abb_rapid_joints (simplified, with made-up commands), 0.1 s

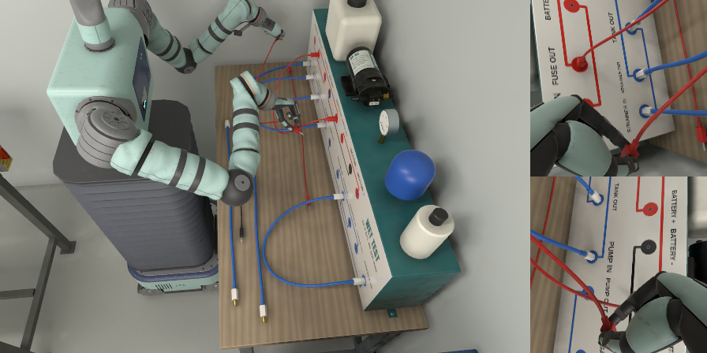R joints 60 24 -58 109 52 -121 68, 491 -28 190, 37 -47 -80, 81 59 3, 2, tips 12 29 104, 13 49 105, 5 38 55. L joints 19 23 21 116 52 -104 -22, 490 422 190, 32 56 -76, -83 56 6, 3, tips 12 -27 104, 13 -48 106, 6 -38 55. Torso joints 294. Base. Camera 340 -771 1011, 5 57 -82, 100 -8 0
T_ROB_R: MoveAbsJ [59.9,23.6,-58.4,109.3,52.2,-121.4,67.7], v10, fine, tool0;
T_ROB_R: g_MoveTo 2.0;
T_ROB_R: Set_thumb [12.2,29.0,104.3];
T_ROB_R: Set_index [13.2,49.5,105.4];
T_ROB_R: Set_middle [5.4,37.6,54.9];
T_ROB_L: MoveAbsJ [18.6,22.9,20.6,116.2,52.4,-103.7,-21.8], v10, fine, tool0;
T_ROB_L: g_MoveTo 2.7;
T_ROB_L: Set_thumb [11.5,-27.4,104.3];
T_ROB_L: Set_index [13.3,-47.6,105.8];
T_ROB_L: Set_middle [5.5,-37.7,54.6];
Set_torso [294.4];
Set_base [0.0,0.0,0.0];

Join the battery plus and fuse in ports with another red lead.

T_ROB_R: MoveAbsJ [60.3,23.4,-58.6,108.2,52.0,-120.4,67.2], v50, fine, tool0;
T_ROB_R: g_MoveTo 0.0;
T_ROB_R: Set_thumb [12.6,34.8,102.6];
T_ROB_R: Set_index [13.8,43.6,103.3];
T_ROB_R: Set_middle [5.3,37.7,55.1];
T_ROB_L: MoveAbsJ [19.0,23.0,20.5,115.1,52.1,-103.0,-22.2], v50, fine, tool0;
T_ROB_L: g_MoveTo 0.0;
T_ROB_L: Set_thumb [12.1,-33.8,102.5];
T_ROB_L: Set_index [13.9,-41.3,103.6];
T_ROB_L: Set_middle [5.5,-37.7,54.7];
Set_base [-0.3,-0.2,0.0];
